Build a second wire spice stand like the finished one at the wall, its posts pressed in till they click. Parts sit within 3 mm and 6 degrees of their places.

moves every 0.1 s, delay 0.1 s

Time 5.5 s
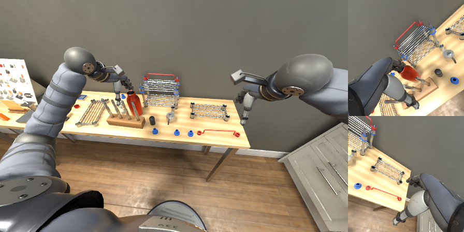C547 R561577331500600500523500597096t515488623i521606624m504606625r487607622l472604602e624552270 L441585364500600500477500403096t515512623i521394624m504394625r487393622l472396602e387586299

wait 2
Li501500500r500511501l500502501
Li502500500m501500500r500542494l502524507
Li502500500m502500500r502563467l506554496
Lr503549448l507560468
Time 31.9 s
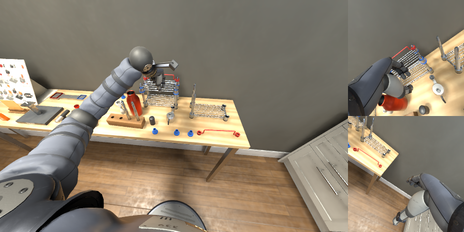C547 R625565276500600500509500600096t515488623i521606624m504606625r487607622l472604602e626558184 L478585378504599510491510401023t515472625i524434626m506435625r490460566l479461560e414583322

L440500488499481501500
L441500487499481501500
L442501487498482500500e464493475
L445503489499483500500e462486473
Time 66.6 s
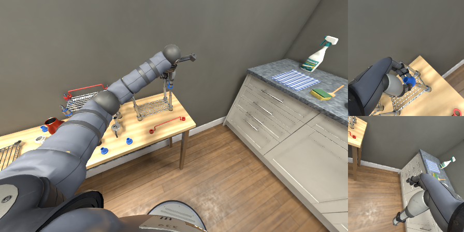C547 R625565276500600500509500600096t515488623i521606624m504606625r487607622l472604602e626558184 L493594401501600501529501404012t514467625i524440625m506440626r490457556l478458551e437571332

L499521500
L499522500
L500519500e498506498
L500515500
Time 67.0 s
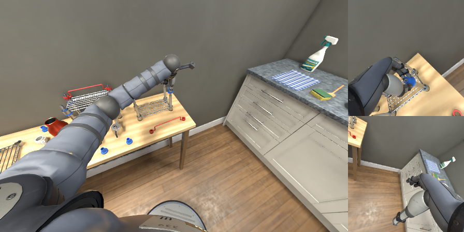C547 R625565276500600500509500600096t515488623i521606624m504606625r487607622l472604602e626558184 L493603400501600501529501404012t514467625i524440625m506440626r490457556l478458551e436576330

L499511500
L500509499t501489497i499506498m500505498
L500504500t500496499i500502499m500502499
Lt500501500i500499500m500499500
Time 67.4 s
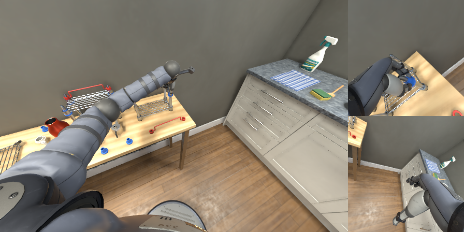C547 R625565276500600500509500600096t515488623i521606624m504606625r487607622l472604602e626558183 L493608400501600501529501404013t514467625i524440625m506440626r490457556l478458551e435578330

Lt500502500i500498500m500498500
Lt500503500i500496500m500497500
Lt500504500i500496500m500496500
Lt500507500i500493500m500492500r500502504l501502502
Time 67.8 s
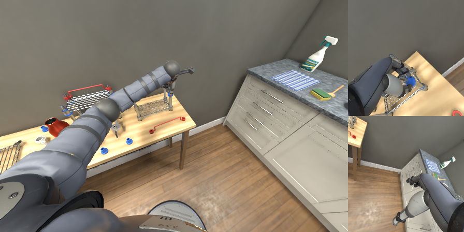C547 R625565276500600500509500600096t515488623i521606624m504606625r487607622l472604602e626558183 L493608401501600501529501404019t514470625i524436625m506437626r490457556l478458551e435578330

Lt501505500m500494500l500502505
Lr500502507l501502505
Lr500500504l500500502
L500494500r500500502l500500502
